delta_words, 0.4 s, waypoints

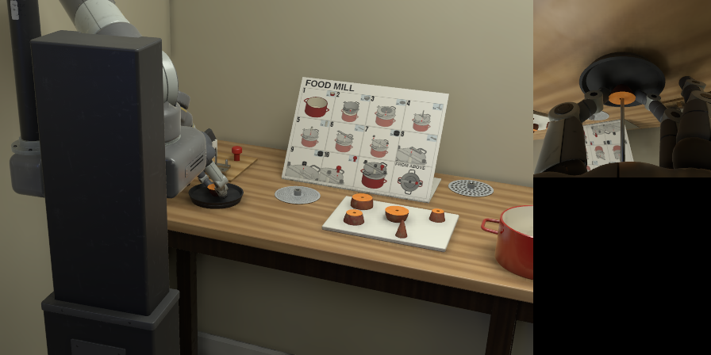R -123 753 1849, 36 88 30, -60 -3 80, 39, tips 0 -32 176, 30 101 173, 0 30 178, -30 100 174. Base. Camera 791, 1 36 93, 100 -2 0

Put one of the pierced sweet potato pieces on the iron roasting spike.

R right 0 tipaway 0 open 12t500490500i500503499m500509500r500502498 B500500500
